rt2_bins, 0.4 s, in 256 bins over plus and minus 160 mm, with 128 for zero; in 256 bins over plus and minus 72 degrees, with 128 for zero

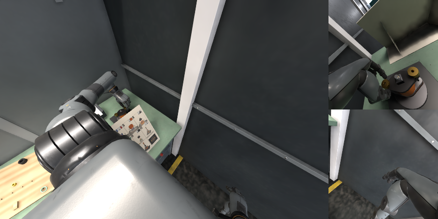R 293 -197 834, 1 1 -100, 100 0 1, 96, tips 17 -13 122, 29 106 123, 6 107 125, -18 107 121. L 328 619 899, 2 -5 -100, -25 97 -5, 17, tips 17 -23 123, 26 -70 125, 6 -44 75, -13 -40 66. Base. Head 40 52. Camera 108 49 1543, 48 40 -78, 64 -77 0

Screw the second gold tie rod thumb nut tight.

0 128 128 128 128 128 128 0 128 128 128 128 128 128 128 128 128 128 128 128 128 129 128 128 128 158 209 128 128 128 128 128 128 128 128 128 128 128 128 128 128 128 128 128
